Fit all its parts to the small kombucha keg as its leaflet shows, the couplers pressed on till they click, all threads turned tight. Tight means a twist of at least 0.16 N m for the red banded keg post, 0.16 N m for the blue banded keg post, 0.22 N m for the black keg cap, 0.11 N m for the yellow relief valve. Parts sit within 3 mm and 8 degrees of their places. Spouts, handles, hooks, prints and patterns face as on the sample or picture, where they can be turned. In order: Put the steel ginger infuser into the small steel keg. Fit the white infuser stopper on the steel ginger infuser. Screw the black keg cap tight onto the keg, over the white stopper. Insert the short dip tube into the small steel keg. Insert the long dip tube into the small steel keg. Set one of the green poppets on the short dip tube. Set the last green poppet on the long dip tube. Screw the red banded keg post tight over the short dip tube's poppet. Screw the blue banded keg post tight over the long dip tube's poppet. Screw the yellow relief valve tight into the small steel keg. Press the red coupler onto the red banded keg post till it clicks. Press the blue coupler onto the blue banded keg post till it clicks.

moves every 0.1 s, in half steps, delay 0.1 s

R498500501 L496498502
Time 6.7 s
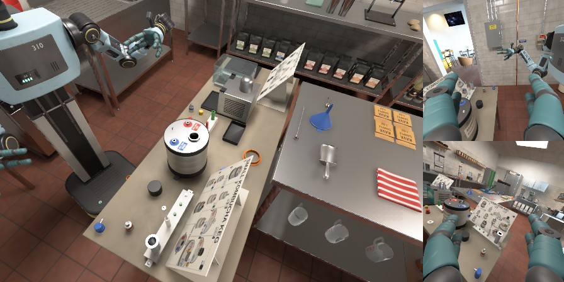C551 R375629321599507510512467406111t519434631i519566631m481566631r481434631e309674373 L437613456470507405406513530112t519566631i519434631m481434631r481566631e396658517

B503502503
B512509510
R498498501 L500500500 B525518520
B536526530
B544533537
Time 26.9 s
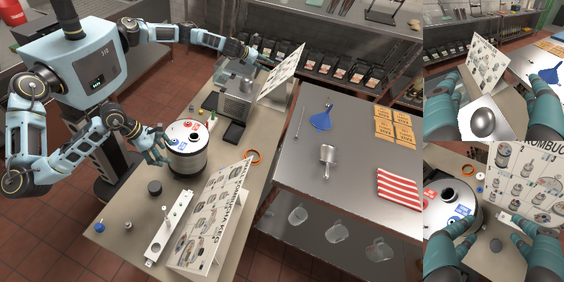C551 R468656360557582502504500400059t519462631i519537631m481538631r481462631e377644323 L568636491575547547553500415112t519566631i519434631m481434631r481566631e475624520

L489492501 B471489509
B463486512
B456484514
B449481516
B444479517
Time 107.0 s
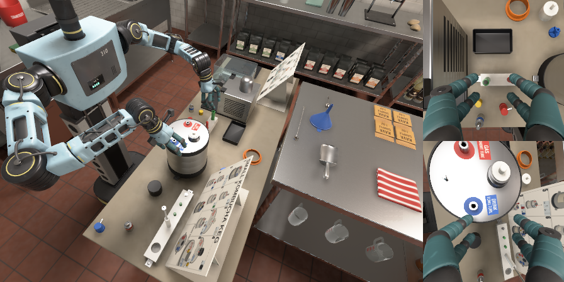C551 R472665372534593513585475453066t519459631i519541631m481541631r481459631e392624320 L514682461531594485456500410050t519533631i519468631m481468631r481532631e457646533

R424598440472422520500
R431606451474420521500
R441612459477420522500
R453620471479420521500
R465622481483424521500
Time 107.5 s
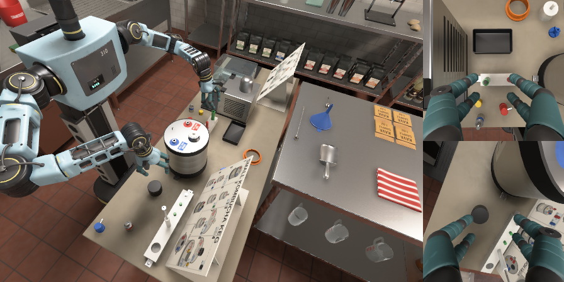C551 R456687360515599507598484513066t519459631i519541631m481541631r481459631e382627317 L514682461531594485456500410050t519533631i519468631m481468631r481532631e457646533

R478606490486436517500
R488584497491452513500
R496552500494472507500e523512511
R498526501
R497508499
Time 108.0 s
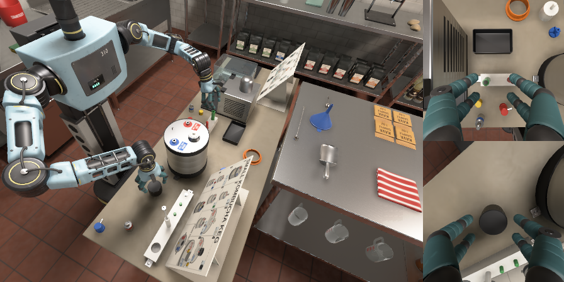C551 R451708357501600501584499554066t519459631i519541631m481541631r481459631e386634320 L514682461531594485457500410050t519533631i519468631m481468631r481532631e457646533

R498500501500500500500
hold
hold
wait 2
R499516498
R498532496
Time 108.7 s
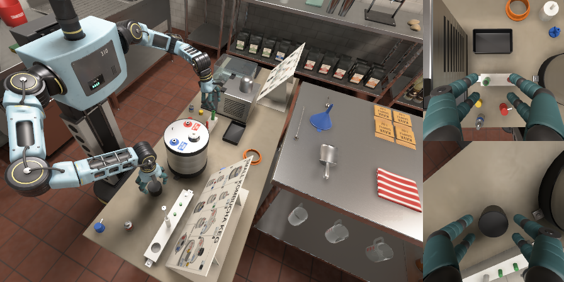C551 R451709357500600500583500556066t519459631i519541631m481541631r481459631e387633321 L514682461531594485457500410050t519533631i519468631m481468631r481532631e457646533

R498540496
R498534496
R497522499
hold
hold
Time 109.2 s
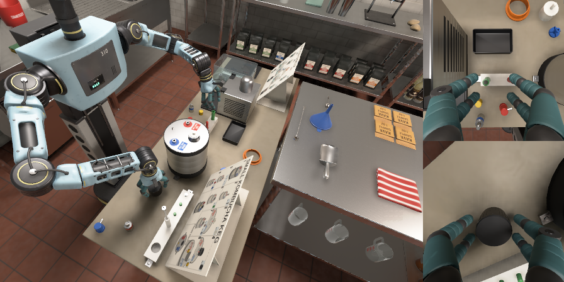C551 R452716357500600500583500555066t519459631i519541631m481541631r481459631e388636322 L514682461531594485457500410050t519533631i519468631m481468631r481532631e457646533

hold
Rt500506500i500494500m500494500r500506500
Rt500512500i500488500m500488500r500512500
Rt500512500i500488500m500488500r500512500
Rt500511500i500488500m500488500r500512500
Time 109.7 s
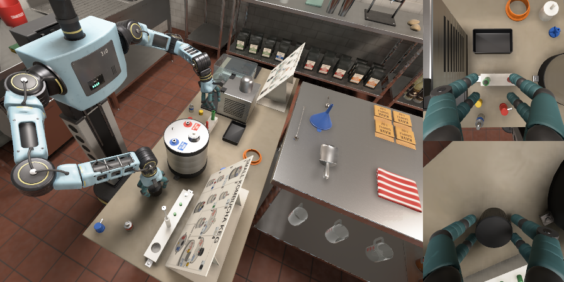C551 R452716357500600500583500556051t519466631i519534631m481535631r481465631e388636322 L514682461531594485457500410050t519533631i519468631m481468631r481532631e457646533

Rt500506499i500491498m500491498r500509498
Rt500513496i500479494m500479494r500521494
Rt500522492i500467487m500467487r500533487
Rt500523492i500465486m500465486r500534486
Rt500521493
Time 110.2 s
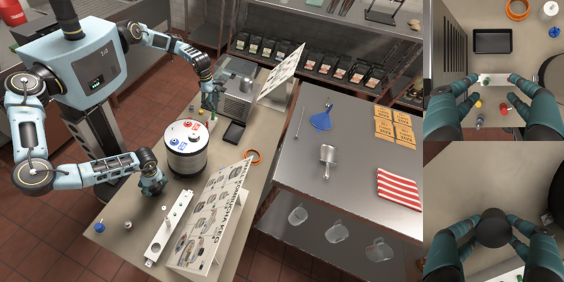C551 R452716357500600500583500556040t519473630i519529630m481529631r481472631e388636322 L514682461531594485457500410050t519533631i519468631m481468631r481532631e457646533

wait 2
R500466500500480500500
R502430499500456500500
R507390497500424500500
R512372497500402500500
R522362501500386500500
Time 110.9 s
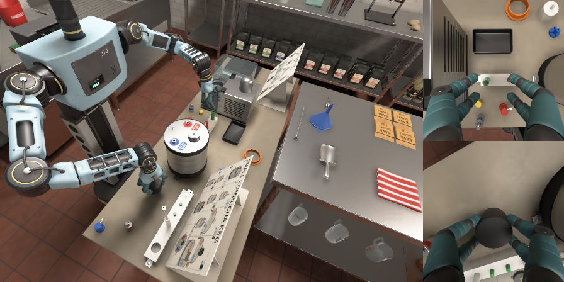C551 R452707356500600500570500572039t519473630i519529631m481529631r481472630e387632320 L514682461531594485457500410050t519533631i519468631m481468631r481532631e457646533

R533360505500380500500e528440498
R545364517500380500500e549444510
R555370529500380500500e562446520
R565380545500380500500e577452533
R571388558500380500500
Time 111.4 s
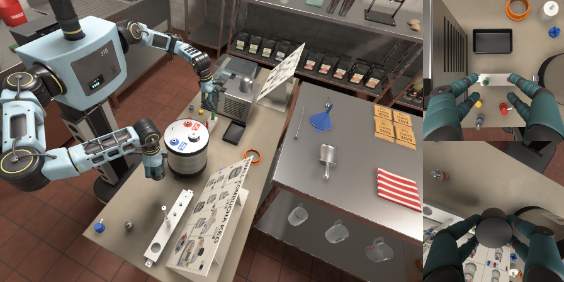C551 R460678358501600500491500600039t519473630i519529631m481529631r481472630e393620320 L514682461531594485457500410050t519533631i519468631m481468631r481532631e457646533

R574400569500380500500
R576408579500380500500
R578420587499380498500
R581428595501380497500
R582446601501380497500e584466605
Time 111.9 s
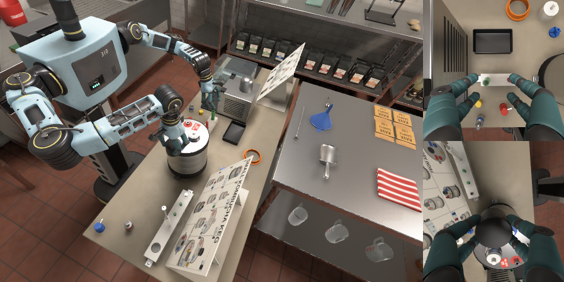C551 R476656373499600500417499555039t519473630i519529631m481529631r481472630e412612332 L514682461531594485457500410050t519533631i519468631m481468631r481532631e457646533

R578464603501384497500e576472612
R560498582500404496500e555488589
R537524556500428496500
R517530527501458497500
R506522508501480497500
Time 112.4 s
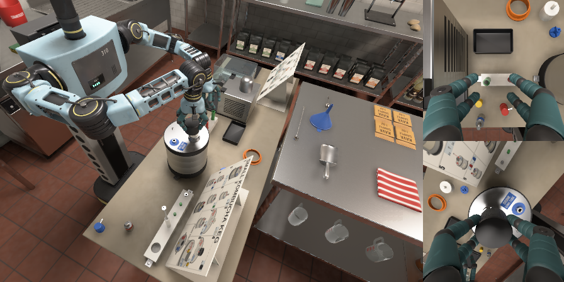C551 R491651393499600500402499480039t519473630i519528631m481529631r481472630e426607352 L514683461531594485457500410050t519533631i519468631m481468631r481532631e457645533

R500510500
hold
hold
hold
hold
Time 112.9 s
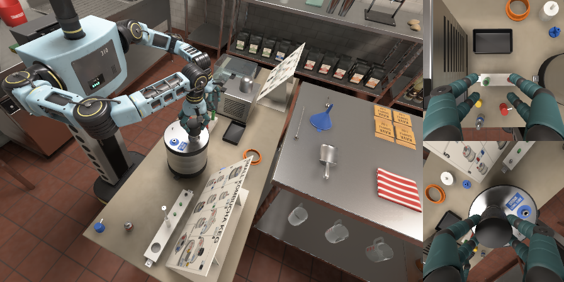C551 R492654394500600500404500472039t519473630i519529631m481529631r481472630e427609354 L514682461531594485457500410050t519533631i519468631m481468631r481532631e457645533

Rt499520494i501466486m501466486r501533487
R497498499
R497500499i501466486m501466486r501533487
R498504501i501466486m501466486r501532487
R498510501i501466486m501466486r501532487
R498512501i501466486m501466486r501532487
R497514499i501466486m501466486r501533487
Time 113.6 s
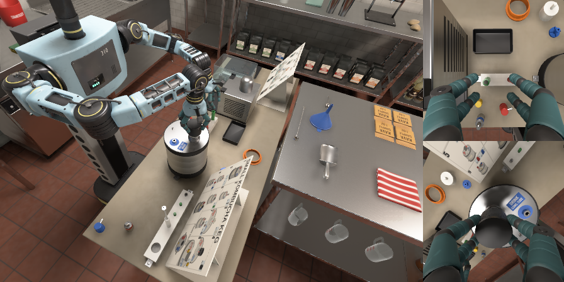C551 R493655394500600500404500472039t519473630i519528630m481529631r481472630e427609354 L514682461531594485457500410050t519533631i519468631m481468631r481532631e457645533

R495512498i501466486m501466486r501532487
R495512498i501466486m501466486r501532487
R497512499i501466486m501466486r501532487
R497512499i501466486m501466486r501532487
R497512499i501466486m501466486r502532487
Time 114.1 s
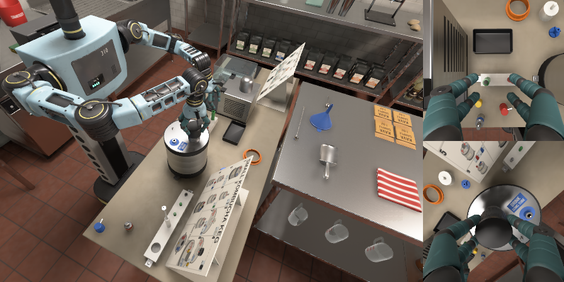C551 R493658394500600500404500472039t519473630i519528630m481529631r481472630e427611354 L514682461531594485457500410050t519533631i519468631m481468631r481532631e457645533

R496512500i502466486m502466486r502532487
R497512499i502466486m502466486r502532487
R497512499i502466486m502466486r502532487
R497512499i502466486m502466486r502532487
R496512500i502466486m502466486r502532487
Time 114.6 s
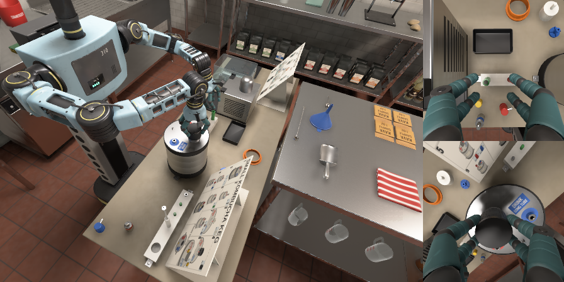C551 R493661394500600500404500472039t519473630i519528630m481529631r481472630e427612354 L514682461531594485457500410050t519533631i519468631m481468631r481532631e457645533

R496512500i502466486m502466486r502532487
R497512497i502466486m502466486r502532487
R497510497i502466486m502466486r502532487
R497510499i502466486m502466486r502532487
R497508499i502466486m502466486r502532487
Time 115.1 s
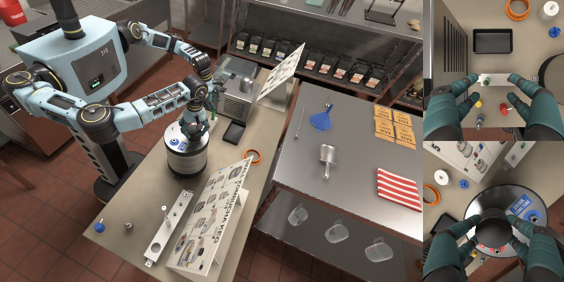C551 R493664394500600500404500472039t519473630i519528630m481529631r481472630e427613353 L514682461531594485457500410050t519533631i519468631m481468631r481532631e457645533

R497508499i502466486m502466486r502532487
R497510499i502466486m502466486r502533487
R497500499i502466486m502466486r502533487
Ri502466486m502466486r502533487
Ri502466486m502466486r502533487
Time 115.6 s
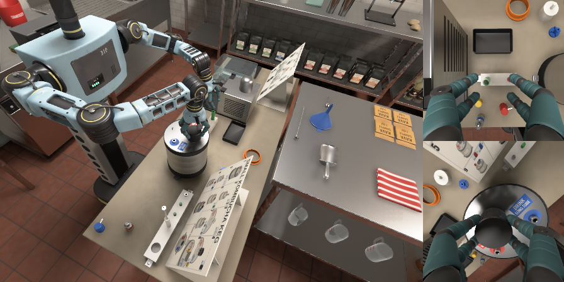C551 R493664394500600500404500472039t519473630i519528630m481529631r481472630e427614354 L514682461531594485457500410050t519533631i519468631m481468631r481532631e457645533

Ri502466486m502466486r502533487
Ri502466486m502466486r502533487
Ri502466486m502466486r502533487
Ri502466486m502466486r502533487
R497500499499512498500i502466486m502466486r502533487
R497500499499532498500i502466486m502466486r502533487
R497500499499568498500i502466486m502466486r502533487
R497500499502604499500i502466486m502466486r502533487
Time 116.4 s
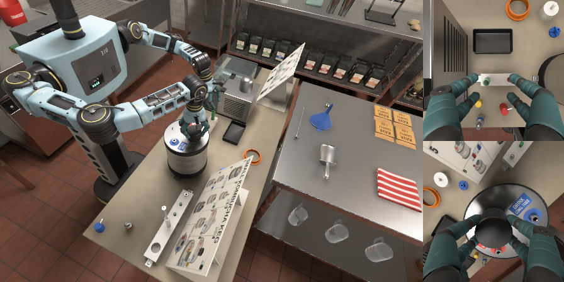C551 R493664394500600500402500478039t519473630i519528630m481529631r481472630e427614354 L514682461531594485457500410050t519533631i519468631m481468631r481532631e457645533

R497500499502628499500i502466486m502466486r502533487
R497500499502638499500i502466486m502466486r502533487e500504500
R498500501500642500500i502466486m502466486r502533487
R498500501500642500500i502466486m502466486r502533487
R498500501500642500500i502466486m502466486r502533487e502498504
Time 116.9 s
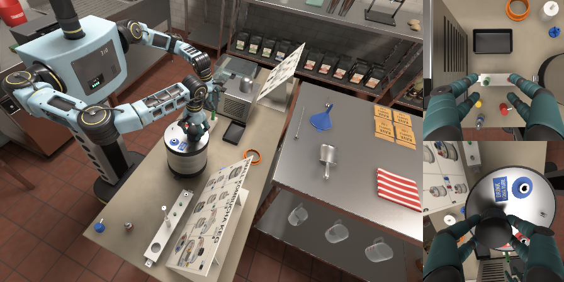C551 R493664394500600500421500562039t519473630i519528630m481529631r481472630e427615353 L514682461531594485457500410050t519533631i519468631m481468631r481532631e457645533

R500500500500642500500i502466486m502466486r502533487
R500500500500642500500i502466486m502466486r502533487
R500500500500642500500i502466486m502466486r502533487
R499500498502642499500i502466486m502466486r502533487
R499500498502642499500i502466486m502466486r502533487e499502498
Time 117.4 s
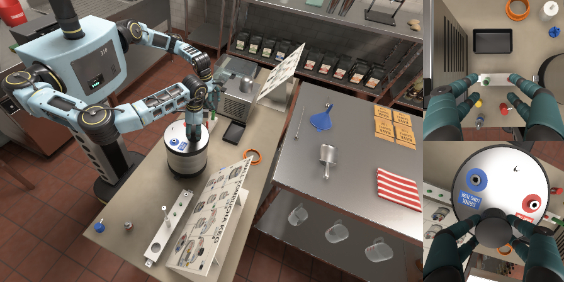C551 R493664394500600500515500599039t519473630i519528630m481528631r481472630e427615354 L514682461531594485457500410050t519533631i519468631m481468631r481532631e457645533

R499500498500642500500t499521494i502466486m502467486r503533487
R500500500500642500500i503466486m503466486r503533487
R500500500500642500500i503466486m503466486r503533487
R499500498500642500500i503466486m503467486r503533487
R499500498500642500500i503467486m503467486r503533487e502502504
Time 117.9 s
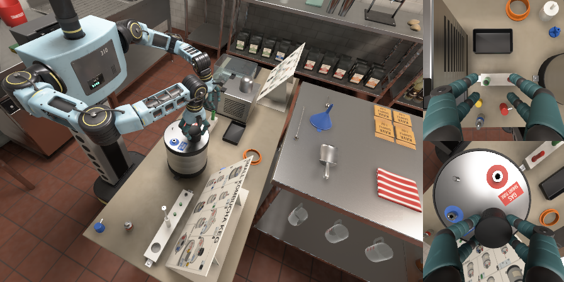C551 R493664394500600500593500536039t519472630i519528630m481528630r481472631e427617354 L514682461531594485457500410050t519533631i519468631m481468631r481532631e457645533

R499500498500642500500i503467486m503467486r503533487
R499500498500642500500i503467486m503467486r503533487
R497500499502642499500i503467486m503467486r503533487
R497500499500644500500i503467486m503467486r503533487
R497500499500644500500i503467486m503467486r503533487e501502502
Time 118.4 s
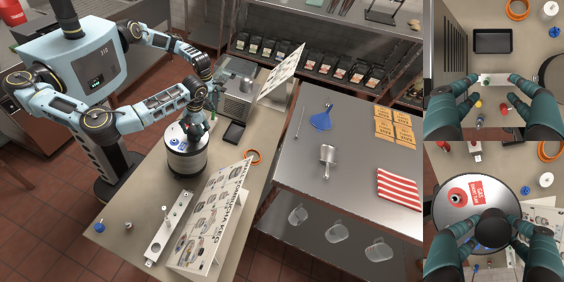C551 R493664394500600500578500437039t519472630i519528630m481528630r481472631e427618354 L514682461531594485457500410050t519533631i519468631m481468631r481532631e457645533

R497500499500642500500i503467486m503467486r503533487
R497500499500642500500i503467486m503467486r503533487
R497500499500642500500i503467486m503467486r503533487
R497500499500640500500i503467486m503467486r503533487
R497500499500608500500i503467486m503467486r503533487
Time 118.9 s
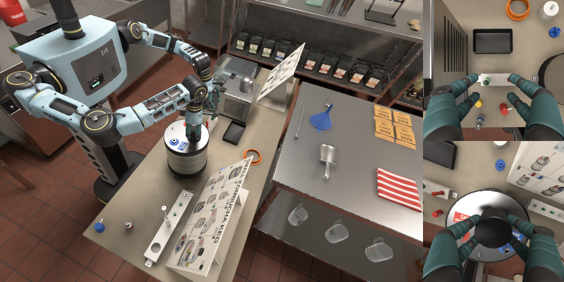C551 R493664394500600500483500401039t519472630i519528630m481528630r481472631e427619354 L514682461531594485457500410050t519533631i519468631m481468631r481532631e457645533

R497500499500564500500i503467486m503467486r503533487
Ri503467486m503467486r503533487
Ri503467486m503467486r503533487
Ri503467486m503467486r503533487
Rt499519494i503469488m503470488r503530489
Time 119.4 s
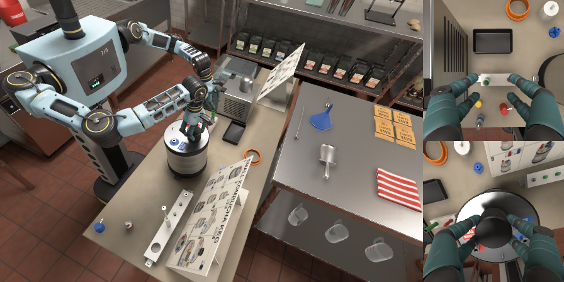C551 R493664394500600500439500421039t519472630i519528630m481528630r481472631e427621355 L514682461531594485457500410050t519533631i519468631m481468631r481532631e457645533

R497500499500496500500t499509498i501486496m501486496r501514496
R497500499500494500500t500499500i500501500m500501500r500499500
R497500499500488500500t500497500i500503500m500502500r500497500
R497500499500480500500t500496500i500504500m500504500r500496500
R497500499500448500500t500493500i500506500m500507500r500493500e503488501
R497500499499408498500t500492500i500507500m500507500r500493500
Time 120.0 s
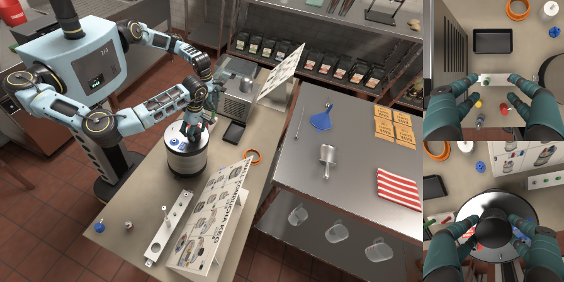C551 R493665394500600500446500416047t519469630i519532630m481532630r481468631e427621355 L514682461531594485457500410050t519533631i519468631m481468631r481532631e457645533

R497498499501376497500t500495501i500505501r500496501
R497498499502360499500i500502501m500502501
R497498499500356500500
R497500499500354500500e501492502
R497500499500354500500
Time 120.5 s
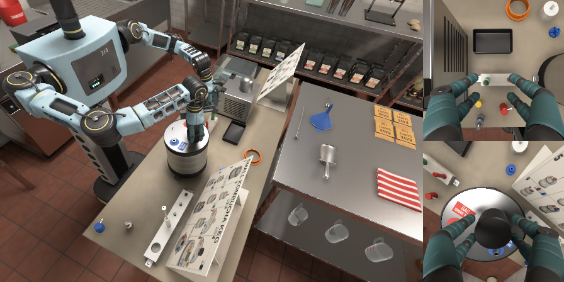C551 R493665394501600500535500406058t519463631i519537631m481538631r481463631e427619354 L514682461531594485457500410050t519533631i519468631m481468631r481532631e457645533

R497498499500354500500
R497498499499354498500
R496498500499356498500e499492498
R495498498500356500500
R496498500500356500500
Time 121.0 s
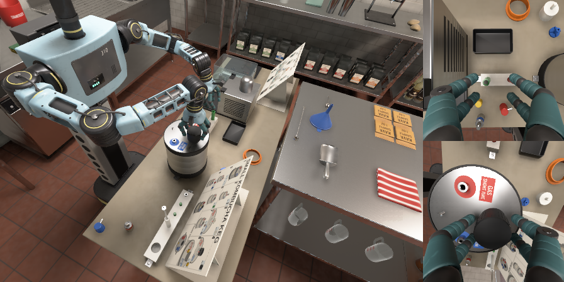C551 R493665394501600500599499486058t519463631i519537631m481538631r481463632e427618354 L514682461531594485457500410050t519533631i519468631m481468631r481532631e457645533

R497500499500354500500
R497500499500354500500e501492502
R497500499500354500500
R497498499500356500500
R497498499499356498500
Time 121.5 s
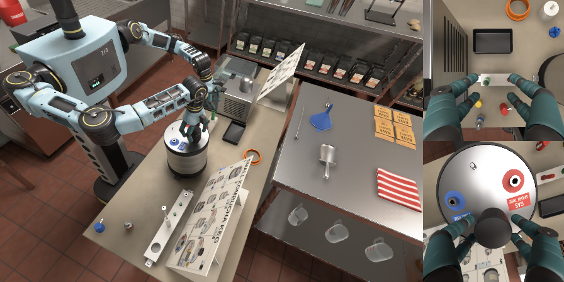C551 R493665394500600500559500581058t519463631i519537631m481538631r481463632e427616354 L514682461531594485457500410050t519533631i519468631m481468631r481532631e457645533

R497498499499354498500e500490500
R497498499499354498500
R497498499500354500500
R497498499500356500500
R497498499499356498500
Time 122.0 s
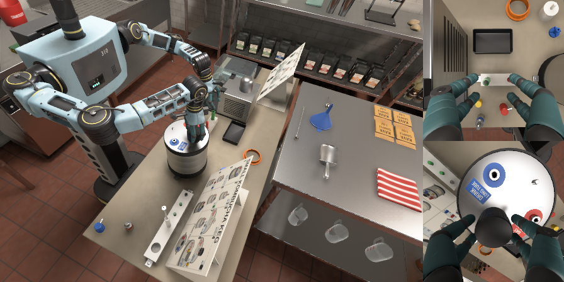C551 R493665394500600500456500590058t519463631i519537631m481538631r481463632e427615353 L514682461531594485457500410050t519533631i519468631m481468631r481532631e457645533

R495498498499356498500
R495500498499354498500e503492501
R496500500499354498500
R497500499499356498500
R497498499500390500500
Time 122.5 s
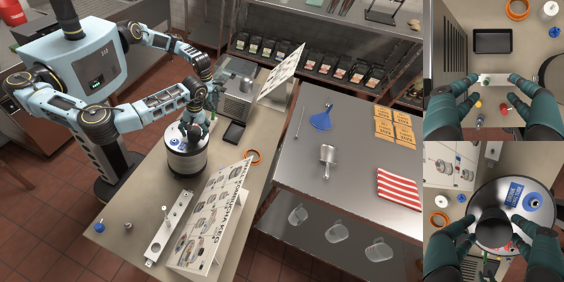C551 R493665394501600500400501493058t519463631i519537631m481538631r481463632e427614353 L514682461531594485457500410050t519533631i519468631m481468631r481532631e457646533

R497498497500436500500
R497498499500476500500
hold
hold
R496500500500502500500t500502500i500498500m500498500r500502500
R496500500500504500500t500505500i500495500m500495500r500505500
